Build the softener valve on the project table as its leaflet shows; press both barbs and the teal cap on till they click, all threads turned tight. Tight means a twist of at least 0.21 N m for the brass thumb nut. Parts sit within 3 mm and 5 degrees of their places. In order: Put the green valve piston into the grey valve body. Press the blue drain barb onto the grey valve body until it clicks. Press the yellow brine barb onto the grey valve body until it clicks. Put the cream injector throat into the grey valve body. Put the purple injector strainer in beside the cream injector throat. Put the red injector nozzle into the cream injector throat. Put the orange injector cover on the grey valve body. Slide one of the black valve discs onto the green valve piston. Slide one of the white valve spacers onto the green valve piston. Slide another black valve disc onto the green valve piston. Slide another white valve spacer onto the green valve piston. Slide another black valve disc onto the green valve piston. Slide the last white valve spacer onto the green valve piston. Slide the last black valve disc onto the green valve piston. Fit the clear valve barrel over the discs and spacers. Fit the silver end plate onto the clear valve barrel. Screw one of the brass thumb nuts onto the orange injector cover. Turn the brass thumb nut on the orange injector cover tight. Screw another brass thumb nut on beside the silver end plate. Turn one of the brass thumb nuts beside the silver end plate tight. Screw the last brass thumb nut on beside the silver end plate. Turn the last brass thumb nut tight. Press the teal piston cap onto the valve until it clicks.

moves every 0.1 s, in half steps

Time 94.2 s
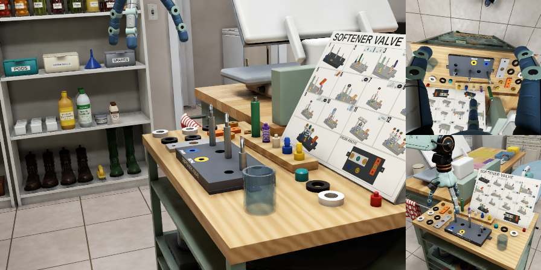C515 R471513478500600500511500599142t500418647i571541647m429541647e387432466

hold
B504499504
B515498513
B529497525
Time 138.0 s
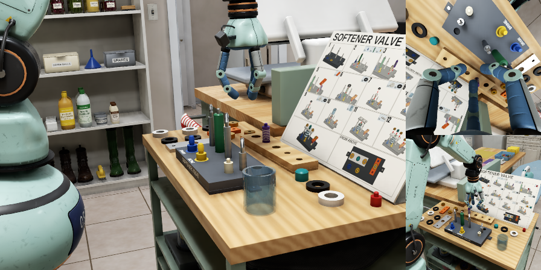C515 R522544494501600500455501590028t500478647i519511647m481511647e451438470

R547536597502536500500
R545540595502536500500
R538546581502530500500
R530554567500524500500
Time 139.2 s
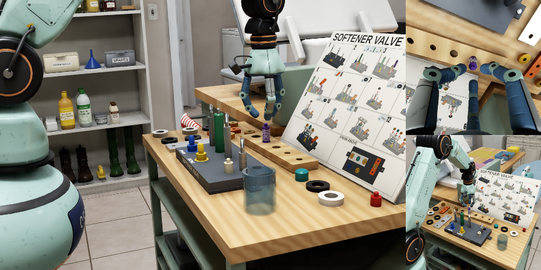C515 R534561519500600500486500599028t500478647i519511647m481511647e469452485

R502516500
R502528500
R500538498
R500534498
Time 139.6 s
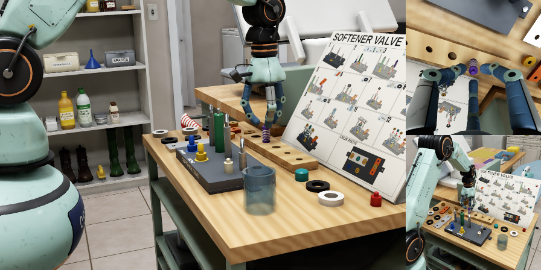C515 R534567519500600500486500599028t500478647i519511647m481511647e471455486

R500524500
R500512500
hold
hold
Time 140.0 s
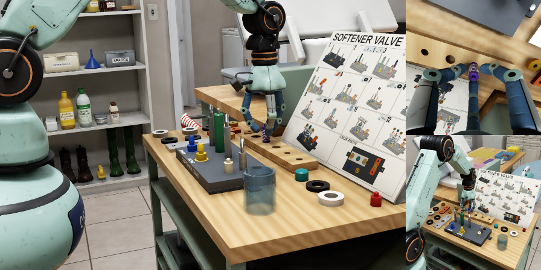C515 R534570519500600500486500599028t500478647i519511647m481511647e472456487

Rt500505500i496497500m504498500
Rt500506499m505497499
Rt500508497i491494496m509495496
Rt500505500i495497500m504497500
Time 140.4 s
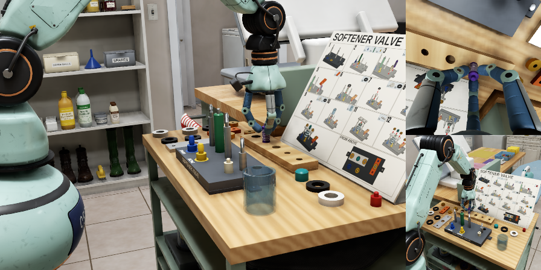C515 R534570519500600500486500599015t500484645i514508645m486508645e472456487

Rm502499501
Rt500503499i495498498m505498498
Rt500510494i485492491m514492491
R500502500t500516490i478487484m522487484
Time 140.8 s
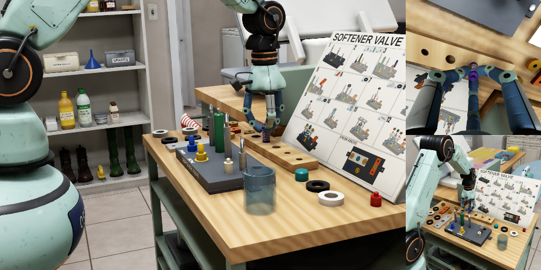C515 R534570519500600500486500599013t500485646i513507646m487507646e472456487

R500500500i479488485
R500488500m520489486
R500470500t500514492
R498450494
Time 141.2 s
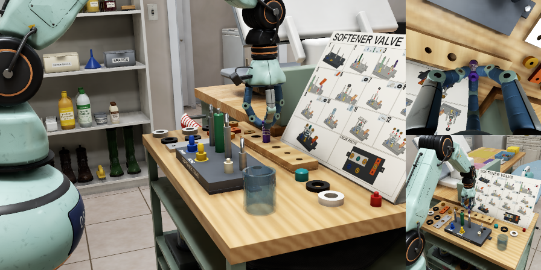C515 R534566519500600500486500599012t500486645i512507645m488507645e471455486

R496436486500502500500
R493438464500508500500
R488452438500514502500
R480472415500518502500
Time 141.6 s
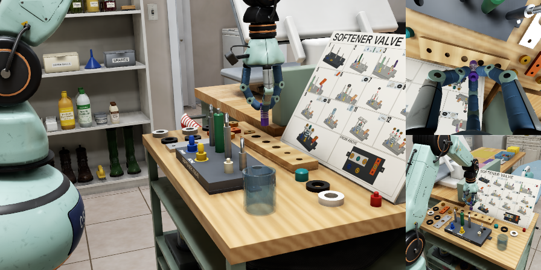C515 R532554509500600500493500600012t500486645i512507645m488507645e465448480

R479486401500520500500
R477492395498520500500
R477494393498522500500
R479494399500520500500
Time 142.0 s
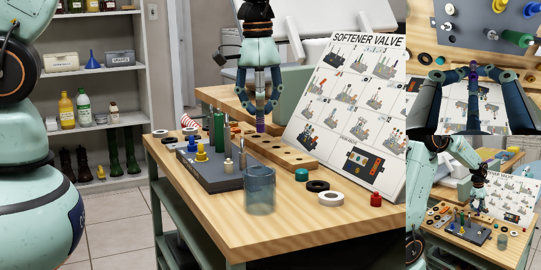C515 R527553486501600501509499600012t500486645i512507645m488507645e458441470

R481496411500518502500
R484502430498516502500
R489510452498510500500
R495530472498508500500
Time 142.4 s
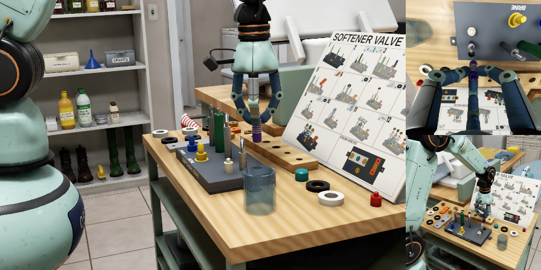C515 R524553473500600501519499598012t500486645i512507645m488507645e455439465

R498550488
R500552496
R500540500
R498526500
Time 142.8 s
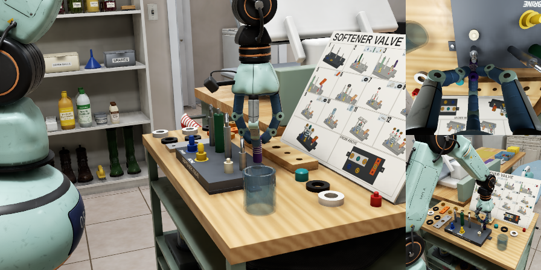C515 R524563471500600500521500598012t500486645i512507645m488507645e460442465

R498512500
R500504500
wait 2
R500500500
R500502500
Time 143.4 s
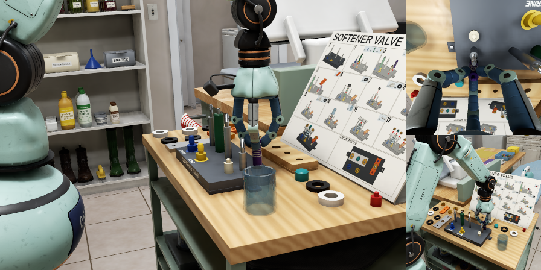C515 R523565471500600500521500598012t500486645i512507645m488507645e461443465

R500504500500500502500
R500506502
R500508502
R500508500
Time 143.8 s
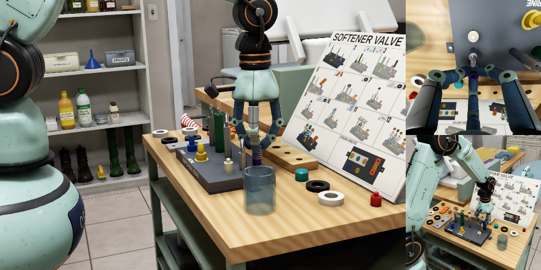C515 R523567472499600500521500598012t500486645i512507645m488507645e462443465

R500510498
R500510500
R500510500
R500510500m520490487
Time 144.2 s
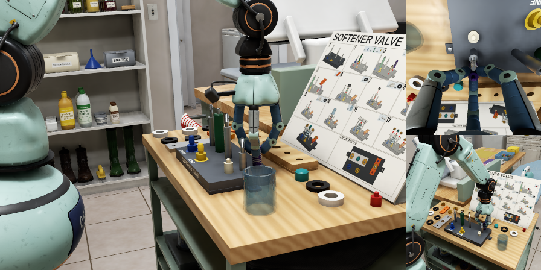C515 R523569472499600500521500598012t500486645i512507645m488507645e464444466

R500510500
R500510500
R500510500
R500510500
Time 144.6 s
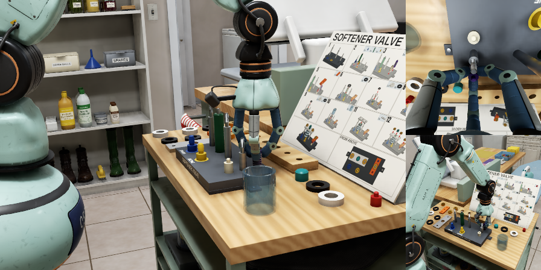C515 R524571472499600500521500598011t500486645i512506645m488507645e465445466

R498510500
R500500500
hold
hold
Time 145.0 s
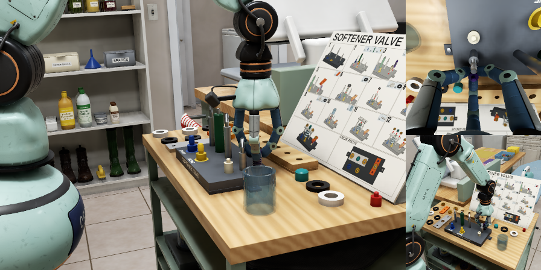C515 R524570472499600500521500598011t500486645i512506645m488507645e465445466

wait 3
R498500500500502500500t500512494i482491489m517492490
Rt500505497i492496496m508496496
Rt500499500i501500500m499500500
R500498500t500497500i502501500m498501500
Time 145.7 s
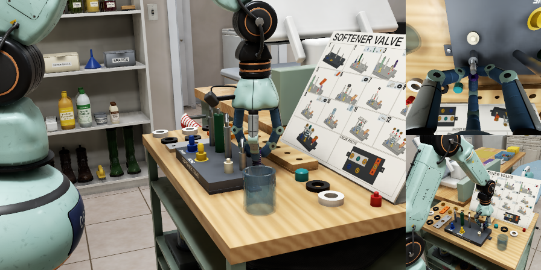C515 R523570472499600500521500598014t500485645i513507645m487507645e465445466

R500488500t500496500i503502500m497502500
R502472500
R502450498500502500500t500499500
R502438498t500498501i503502501m498502501
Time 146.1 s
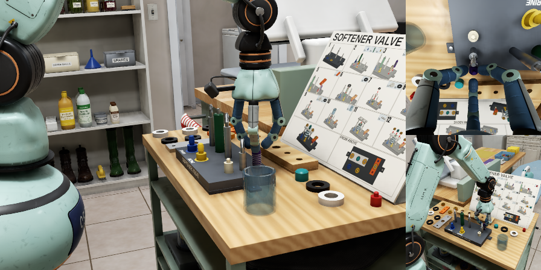C515 R523564471499600500522500598020t500481645i516509645m484509645e461443465

R506438494500506500500t500497501i503502501m497502501
R512454488500512502500t500497501
R529476477500522502500
R545494465500530500500m498501501
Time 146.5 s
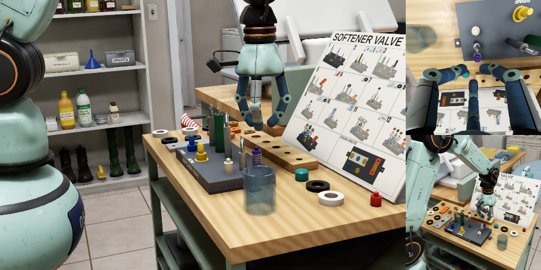C515 R525554470499600500528500596026t500479646i518510646m482510646e458441464

R559504452500538500500t500499501
R570504444500544498500i501501500
R574504440500548498500
R574504438498548498500
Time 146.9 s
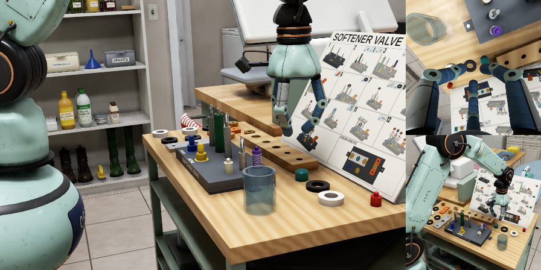C515 R541555457499600501560500580028t500478647i519511646m481511647e468447460

R572506438498548500500
R572506440500548500500
R574506440500548498500
R572508442498548498500
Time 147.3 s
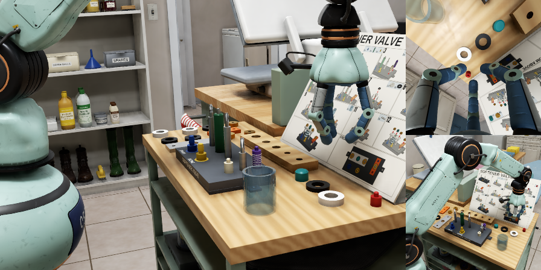C515 R557556444499600501585500553029t500478647i519511646m481511647e480458453

R562522448498540498500
R551538459498530498500
R533554473498518498500
R518564487500508498500
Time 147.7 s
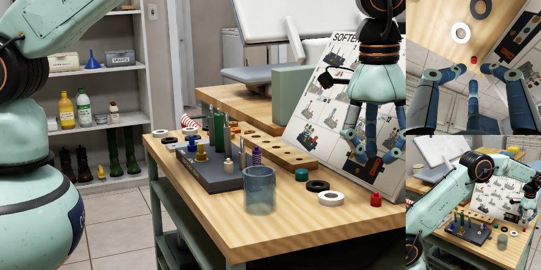C515 R568564434499600500595501531029t500478647i519511646m481511647e489471449

R506552496
R500536498
R500520500
R500506500
